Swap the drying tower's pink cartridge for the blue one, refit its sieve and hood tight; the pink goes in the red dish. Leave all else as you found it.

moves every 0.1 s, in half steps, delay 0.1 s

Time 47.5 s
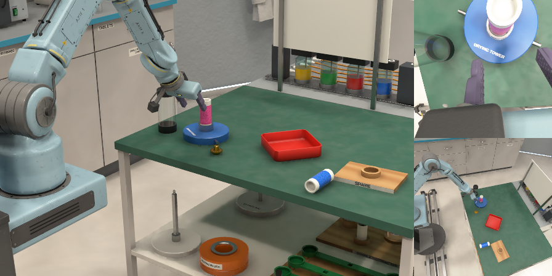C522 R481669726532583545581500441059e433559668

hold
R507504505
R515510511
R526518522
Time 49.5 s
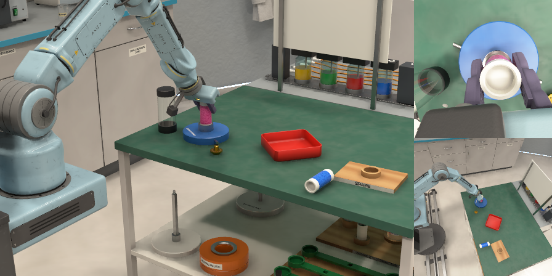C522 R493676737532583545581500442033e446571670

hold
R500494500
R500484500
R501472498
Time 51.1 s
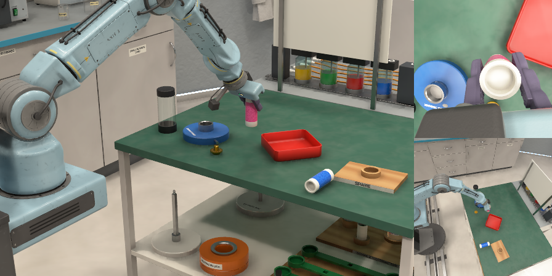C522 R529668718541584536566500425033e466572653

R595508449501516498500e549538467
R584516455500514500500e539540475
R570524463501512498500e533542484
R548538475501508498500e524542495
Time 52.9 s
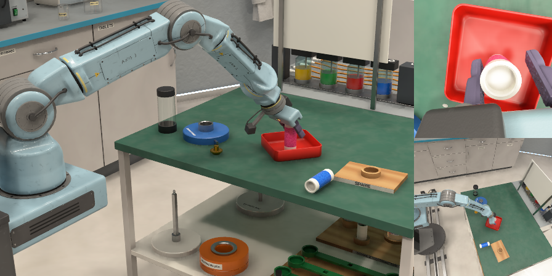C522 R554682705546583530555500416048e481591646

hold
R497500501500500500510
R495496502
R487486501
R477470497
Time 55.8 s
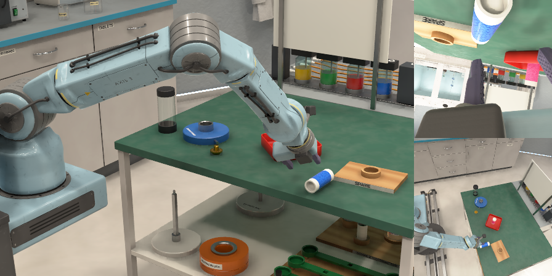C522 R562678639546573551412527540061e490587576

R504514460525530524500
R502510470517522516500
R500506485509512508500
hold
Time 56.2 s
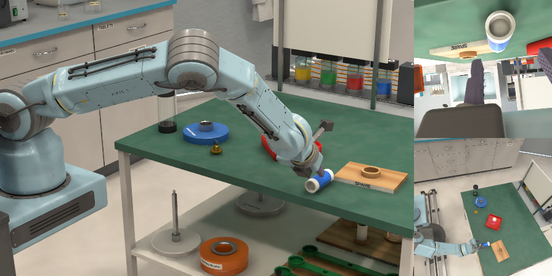C522 R563681629545571554422502563061e489592567

hold
hold
R502504505
R506512511
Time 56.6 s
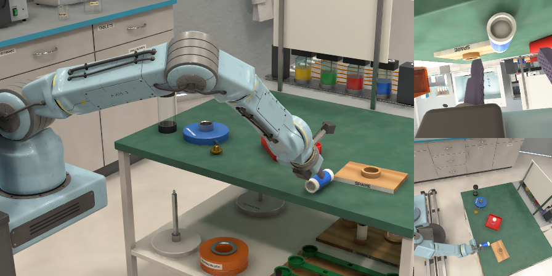C522 R563682629546571554424500564061e489593566

R513522521500502500500
R517528527
R516532529
R515532526500502500500
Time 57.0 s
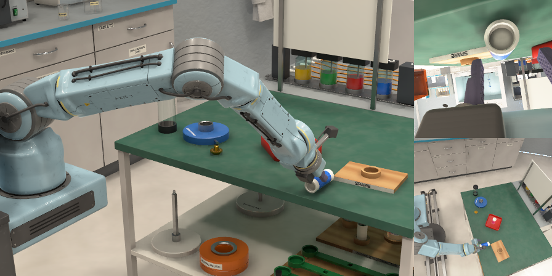C522 R566687634546571554424500565061e492597570

R510528522
R506520518
R502514512
R499506506
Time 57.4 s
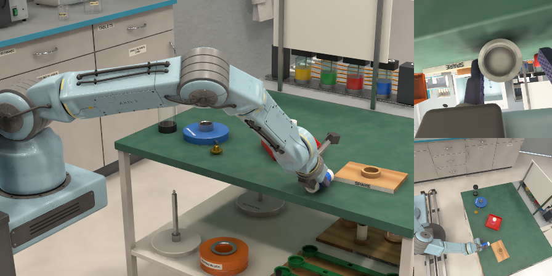C522 R568692638546571553425500566061e494602574

R498500504
hold
hold
R500500500500500500460
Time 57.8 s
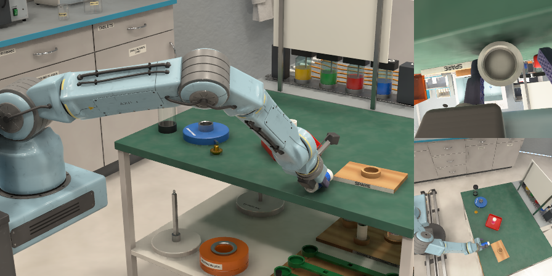C522 R568693639546571553425500566061e495603575

R500500500500500500460
R500500500500500500460
R500500500500500500460
R500500500500500500463
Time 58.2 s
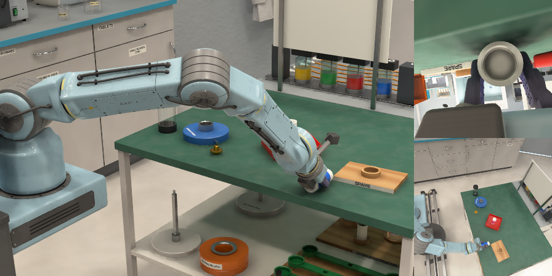C522 R568693639546571553425500566033e495603575

hold
hold
hold
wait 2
R500488500
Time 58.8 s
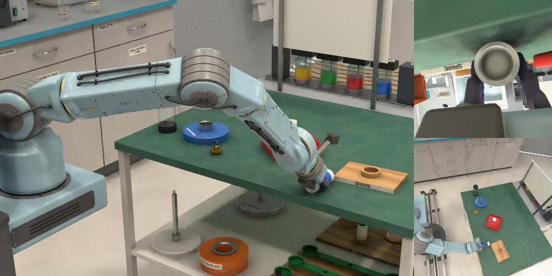C522 R568693639546571554425500566032e495603575

R500474500
R498450504499498497500
R495436507497494497500
R488432519491486492500
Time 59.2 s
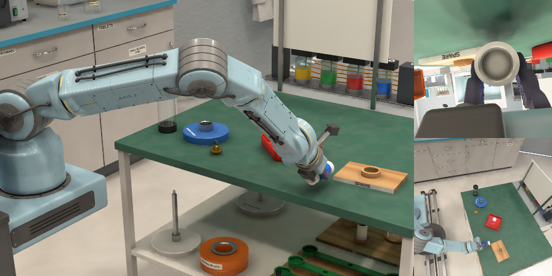C522 R568685639547570554424501565032e494598575

R479440534486478483500
R466458555479466474500
R456474568472456469500
R449482578469450465500
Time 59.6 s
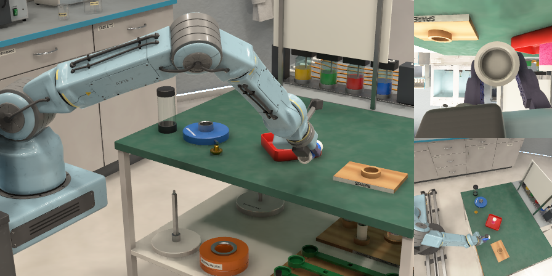C522 R562674648546571554414521547032e491586579

R444486580468448463500
R445488579468450463500
R445490579470450463500
R441490582469448461500e484466578
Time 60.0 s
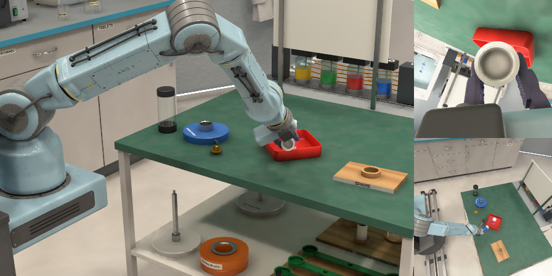C522 R550671665545571554414551504032e489580590

R440490579469448461500
R439490583468448463500
R440492579468450463500
R438494578471450461500
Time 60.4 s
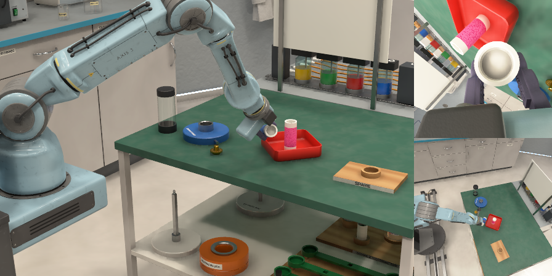C522 R538669683544571555440569460032e485573608

R436494579469448461500
R435494577469448461500
R434494578469448461500
R435496577469450461500
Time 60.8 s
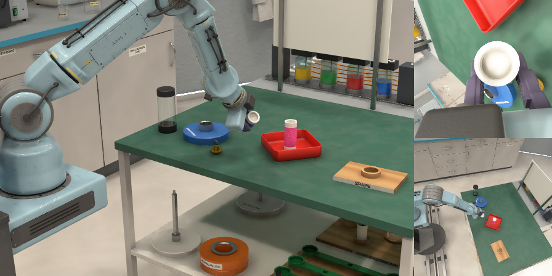C522 R524668700543571556483567428032e476567628

R436498575471450461500
R434498574470448459500
R437500571470448459500
R436498573471450461500
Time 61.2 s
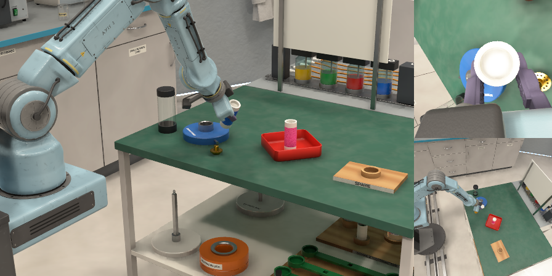C522 R510668716542571556532547418032e463564649

R439500567471452461500
R440502564473452462500
R444508561475454466500
R459514546481466472500
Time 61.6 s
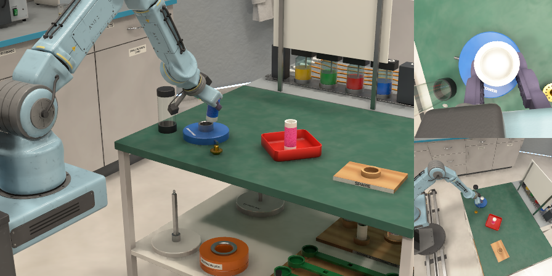C522 R497668730541571557570515430032e446565665

R471516531487476479500
R485514515493488491500
R496512505497496497500
R500508500
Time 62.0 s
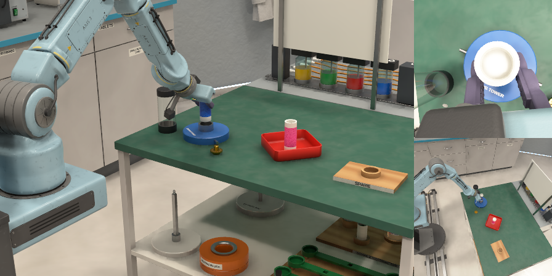C522 R492672736541571557581500441032e438568673

hold
R500500500500500500500
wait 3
R500502500
R500506500
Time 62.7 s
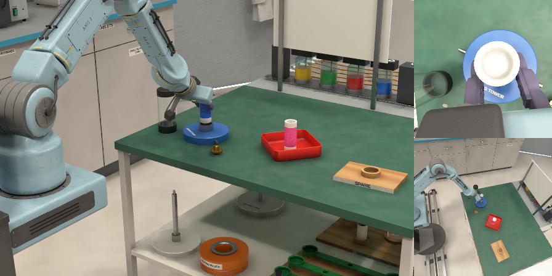C522 R492672736541571557581500441032e438569674

R500510500
R500514500
R500518500
R500518500
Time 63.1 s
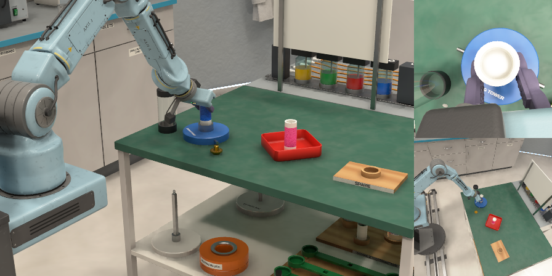C522 R492674736542571557581500441032e438571675

R500520500
R502512501
R500504500
hold
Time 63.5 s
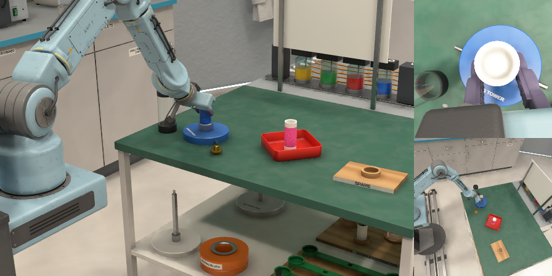C522 R492677736541571557581500441032e439573676

hold
R499504502500500500516
hold
hold
hold
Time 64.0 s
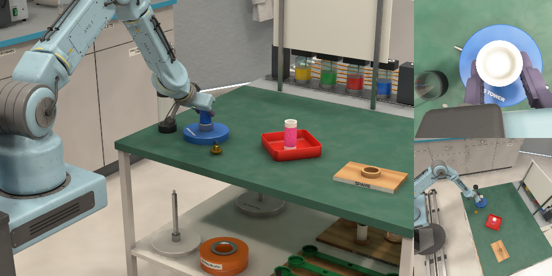C522 R492678736541571557581500441042e438573676

hold
hold
R500498500500500500510
R496496500
R490488498
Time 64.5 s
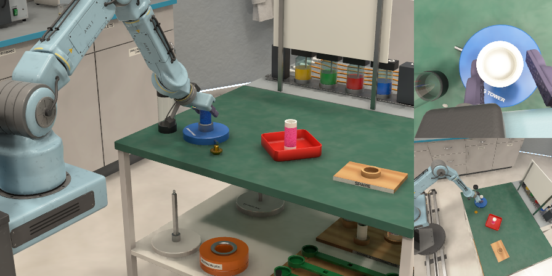C522 R492677736541571557581500441051e438573676

R482474490
R477462482
R475454472498500499500
R482464460497502503486
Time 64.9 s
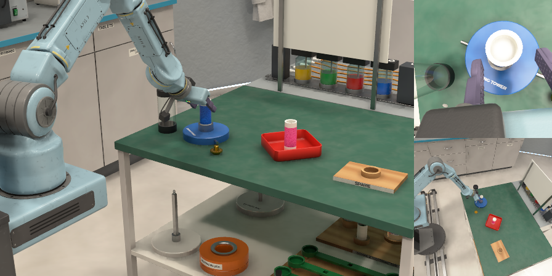C522 R487671733542571557581500441058e435568674

R491484449493504506500
R506514440492508508500
R517540434489510511500
R524554428486510512500
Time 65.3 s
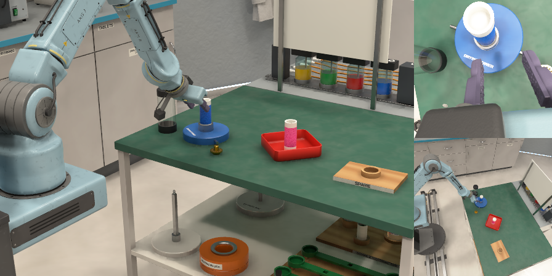C522 R487670722541575552578501438044e434561669

R527560420486512512500e541522496
R523558425487512510500
R519550434490510509500
R516538448491508507500
